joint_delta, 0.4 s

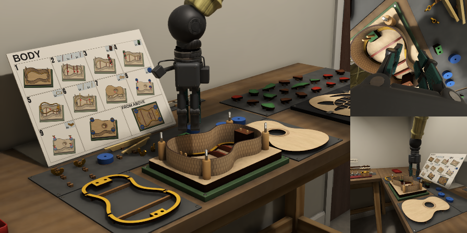R joints 132 20 31 116 -60 -42 32, 647 -100 989, 0 0 -100, 49 -87 0, 41. Torso joints 710. Base. Camera -67 938 1437, 56 -76 -33, -82 -58 -4

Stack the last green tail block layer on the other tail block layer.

R509496434461558524692500 B500500500
